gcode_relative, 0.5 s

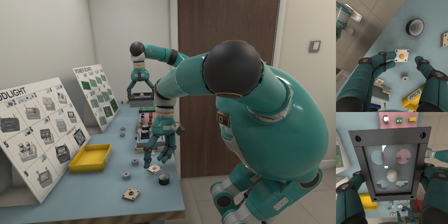R 506 -194 159, -3 0 -100, -100 -1 3, 105, tips 0 -62 146, 12 60 147, -12 60 147. L 428 198 33, 11 8 -99, 77 62 14, 43, tips 0 61 146, 12 1 140, -12 0 140. Base. Camera 437 776 365, -6 -96 -28, -100 7 -3

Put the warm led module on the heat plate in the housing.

T1 G91 G1 X-0.4 Y-0.3 Z0.3 A0.0 B0.0 C0.0 S90.2
T2 G91 G1 X0.1 Y-0.1 Z-23.9 A-0.1 B0.5 C0.0 S43.6
